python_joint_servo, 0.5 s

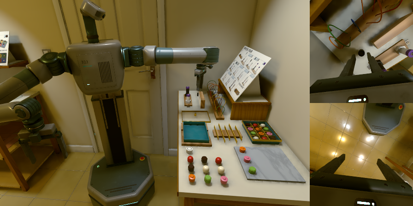R joints 61 50 -69 128 -105 100 -107, 466 -236 78, 0 0 -100, 0 100 0, 128. L joints 89 69 105 100 -87 -77 54, -116 746 71, 0 0 -100, 68 -74 0, 46. Torso joints 725. Base. Camera 1152 160 635, -88 14 -45, 18 98 -6
right.servo_j([1.069, 0.874, -1.196, 2.236, -1.834, 1.740, -1.862])
right.gripper.move(0.128)
left.servo_j([1.545, 1.201, 1.831, 1.741, -1.521, -1.345, 0.937])
left.gripper.move(0.046)
torso.move(0.725)
base.move(0.000, 0.000, 0.000)

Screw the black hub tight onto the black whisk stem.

right.servo_j([1.070, 0.873, -1.197, 2.237, -1.834, 1.742, -1.860])
left.servo_j([1.549, 1.216, 1.897, 1.725, -1.514, -1.275, 0.935])
